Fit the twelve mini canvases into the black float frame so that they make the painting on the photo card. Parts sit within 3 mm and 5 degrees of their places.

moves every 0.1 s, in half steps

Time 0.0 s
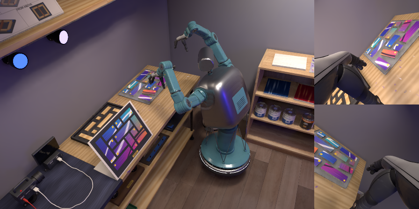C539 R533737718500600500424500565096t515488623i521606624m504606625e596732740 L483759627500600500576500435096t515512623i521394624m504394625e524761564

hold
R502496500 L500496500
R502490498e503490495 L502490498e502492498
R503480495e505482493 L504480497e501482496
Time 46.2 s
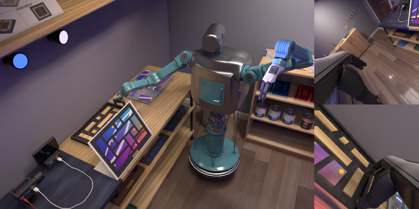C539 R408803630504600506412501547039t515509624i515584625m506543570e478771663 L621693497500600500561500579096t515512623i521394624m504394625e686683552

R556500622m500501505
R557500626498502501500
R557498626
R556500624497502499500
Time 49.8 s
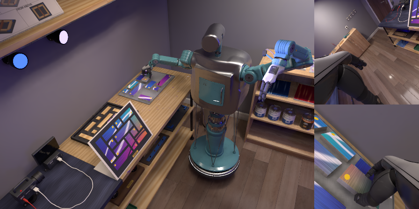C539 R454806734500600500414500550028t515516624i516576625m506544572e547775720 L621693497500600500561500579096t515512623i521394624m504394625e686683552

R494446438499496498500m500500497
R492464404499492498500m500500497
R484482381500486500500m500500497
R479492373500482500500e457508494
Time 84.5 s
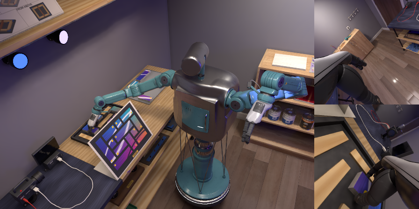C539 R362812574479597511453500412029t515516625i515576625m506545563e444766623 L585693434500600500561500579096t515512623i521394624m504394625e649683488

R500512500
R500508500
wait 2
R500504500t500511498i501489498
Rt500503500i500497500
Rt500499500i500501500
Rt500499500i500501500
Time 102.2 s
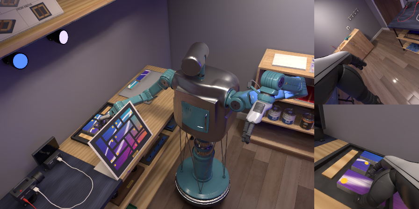C539 R380813574478589459411500546033t515513624i515578625m506545563e466784632 L585693434500600500561500579096t515512623i521394624m504394625e649683488

R500488500i500502500
R501470502i500502500
R501458519t500501500i500502500m500499503
R505458543504500499500t501500500m500500506
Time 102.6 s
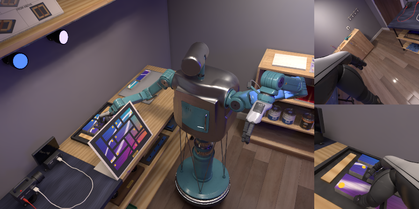C539 R381807577479589459411500546034t515513624i515580625m506544565e466782633 L585693434500600500561500579096t515512623i521394624m504394625e649683488

R508466572505500496500t500496500i500505500m500500506
R511478597507502495500t500496500m500500506
R516490614509502494500m500499505
R520496624510502494500m500499504e549478558
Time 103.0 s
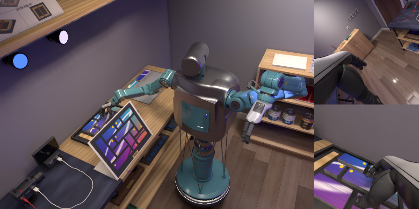C539 R383803598481592464412500547039t515509624i515584625m506544572e472779643 L585693434500600500561500579096t515512623i521394624m504394625e649683488

R522498629512502493500m500500503e552476554
R524500628512502493500e554480547
R526500628510502494500e553480541
R528500629510502494500
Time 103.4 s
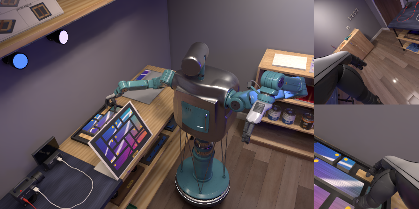C539 R389803626485595472412501548040t515509624i515585625m506544574e483774654 L585693434500600500561500579096t515512623i521394624m504394625e649684488

R530500628511502496500
R532502627513502495500
R536500626512502493500
R538500627512502493500
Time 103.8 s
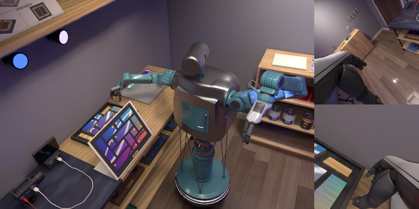C539 R396803653489597480413500549040t515509624i515585625m506544574e493770660 L585693434500600500561500579096t515512623i521394624m504394625e649683488

R540500626510502494500e540468525
R543500623510504494500
R545500622512504493500
R547500623512502493500e522492506
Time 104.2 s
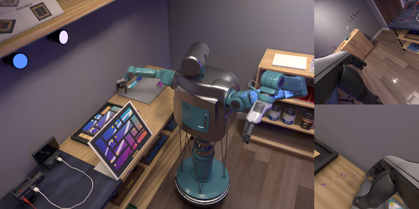C539 R405803680494599488414501551040t515509624i515585625m506544574e500763664 L585693434500600500561500579096t515512623i521394624m504394625e650683488

R549500622512502493500e516498502
R552502617510502494500e512494504
R551504611510502494500e505496502
R549508599510502494500e501496502
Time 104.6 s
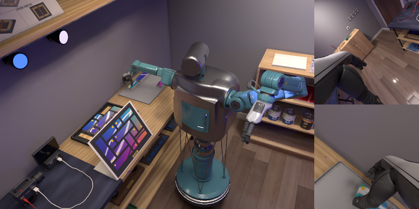C539 R415803704498600495414501551040t515509624i515585625m506544574e503763665 L585693434500600500561500579096t515512623i521394624m504394625e649683488

R538514579509502496500e499496503
R531520561507502497500
R520522539506500498500
R510522520
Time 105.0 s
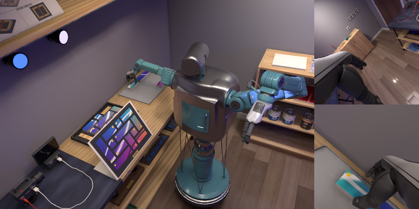C539 R421807716500600499414500552040t515509624i515585625m506544574e502762665 L585693434500600500561500579096t515512623i521394624m504394625e649683488

R503514507502500499500
R501506502
hold
R499500498
hold
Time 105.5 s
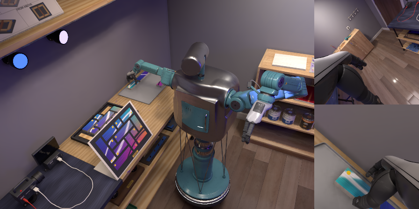C539 R421808716500600500415500552040t515509624i515585625m506544574e502762665 L585693434500600500561500579096t515512623i521394624m504394625e649683488

R500504500
R499510498
R499518498
R501522497502502499500
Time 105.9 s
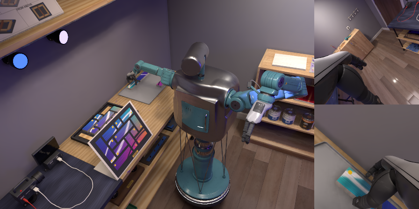C539 R421810716500600500415500552040t515509624i515585625m506544574e502763665 L585693434500600500561500579096t515512623i521394624m504394625e649683488

R502522499t500504500i500497500
R500516500500500500500t500509500i500491500
R500510500t500502500i500498500
R500504500t501506500i501494500m500500499
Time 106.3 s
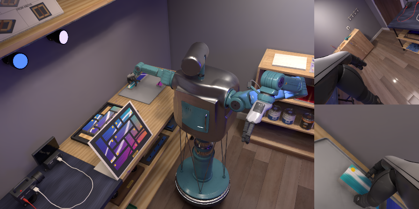C539 R421814716500600500415500552032t515514624i515579626m506544574e502765664 L585693434500600500561500579096t515512623i521394624m504394625e649683488

Rt501512499i502489499m500500497
Rt501517498i502484498
R500494500m500500497
R500480500t501517497i501483497m500500497
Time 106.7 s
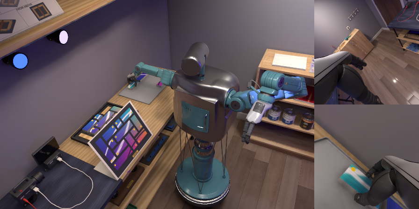C539 R421814716500600500415500552028t515517624i516577626m506544571e502765664 L585693434500600500561500579096t515512623i521394624m504394625e649683488

R500460500500502500500m500500497
R502442495500508500500m500500497
R507438486500518500500m500500497
R516452470500536500500
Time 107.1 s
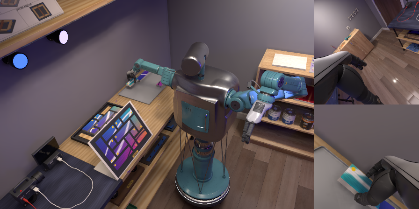C539 R422803715500600500418500558028t515518624i515577626m506544567e505761665 L585693434500600500561500579096t515512623i521394624m504394625e649683488

R523468456500554500500m500500497
R527484448500564500500
R528494446500568500500m500500497
R528500446499570498500
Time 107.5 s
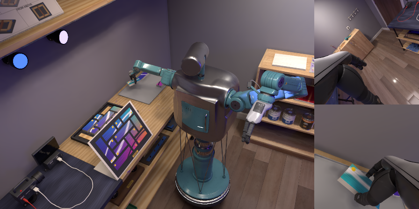C539 R428799705500600501450499587028t515518624i515577626m506544564e509766663 L585693434500600500561500579096t515512623i521394624m504394625e649683488

R528508448499568498500
R526516451499562498500
R522526459499552498500
R514540471499536498500
